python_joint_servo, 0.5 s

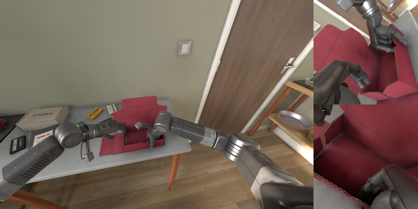R joints 52 32 -63 104 46 -82 65, 446 -75 817, -31 20 -93, 95 2 -31, 8, tips 15 27 124, 23 50 125, 6 50 124, -10 40 66, -21 39 60. L joints 50 45 -56 108 65 -44 -23, 497 84 893, 36 -16 -92, -32 91 -28, 42, tips 15 -18 124, 24 -75 125, 7 -75 125, -10 -40 66, -21 -39 60. Torso joints 288. Base. Head -14 37. Camera 98 -20 1390, 75 -19 -63, -24 -97 1
right.servo_j([0.903, 0.566, -1.095, 1.820, 0.807, -1.428, 1.133])
right.gripper.move(0.008)
right.move_thumb(0.015, 0.027, 0.124)
right.move_index(0.023, 0.050, 0.125)
right.move_middle(0.006, 0.050, 0.124)
right.move_ring(-0.010, 0.040, 0.066)
right.move_little(-0.021, 0.039, 0.060)
left.servo_j([0.870, 0.779, -0.985, 1.885, 1.142, -0.767, -0.401])
left.gripper.move(0.042)
left.move_thumb(0.015, -0.018, 0.124)
left.move_index(0.024, -0.075, 0.125)
left.move_middle(0.007, -0.075, 0.125)
left.move_ring(-0.010, -0.040, 0.066)
left.move_little(-0.021, -0.039, 0.060)
torso.move(0.288)
base.move(0.000, 0.000, 0.000)
head.move(-0.239, 0.644)

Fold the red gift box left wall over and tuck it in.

right.servo_j([0.881, 0.559, -1.106, 1.787, 0.794, -1.398, 1.119])
right.gripper.move(0.000)
right.move_thumb(0.017, 0.049, 0.117)
right.move_index(0.022, 0.044, 0.122)
right.move_middle(0.006, 0.047, 0.121)
right.move_ring(-0.010, 0.040, 0.061)
right.move_little(-0.021, 0.039, 0.056)
left.servo_j([0.841, 0.784, -0.916, 1.843, 1.196, -0.812, -0.140])
left.move_thumb(0.015, -0.019, 0.124)
